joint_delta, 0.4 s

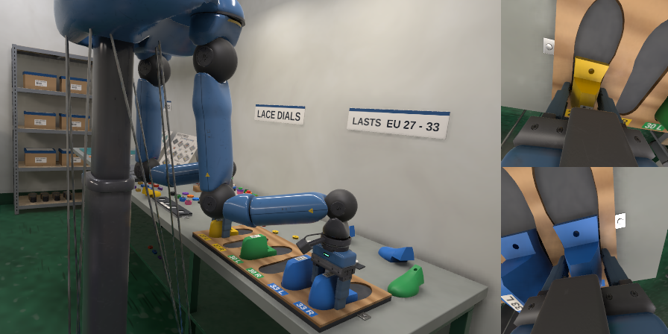R joints 60 0 105 0 -105 -57, 260 -522 31, 0 0 -100, -4 -100 0, 63. L joints -56 -7 113 0 -105 58, 250 -41 30, 0 -1 -100, 3 -100 1, 54. Torso joints 756. Base. Camera -360 -992 436, 59 79 -15, 80 -59 9

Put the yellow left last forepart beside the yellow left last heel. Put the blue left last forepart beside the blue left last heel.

R496499595495438502500 L499500593500437501500 B500500500
